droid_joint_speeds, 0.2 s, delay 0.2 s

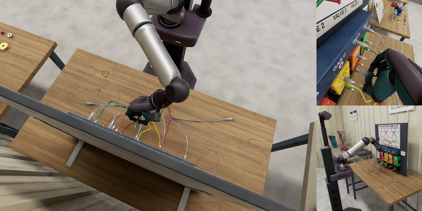R joints 11 58 68 69 88 -99 -34, 678 99 298, 40 1 -91, 1 -100 -1, 2, tips 18 34 106, 18 57 108, 7 45 63, -10 43 56, -22 42 51. Torso joints 699. Base. Camera 837 254 998, -34 -14 -93, -39 92 0

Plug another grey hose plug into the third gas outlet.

[0.00, 0.01, 0.00, -0.01, 0.00, 0.00, 0.00, 1.00, 0.000, 0.000, 0.000, 0.000, 0.000, 0.000, 0.000, 0.000, 0.000, 0.000, 0.000, 0.000, 0.000, 0.000, 0.000, 0.000, 0.000, 0.000, 0.00]
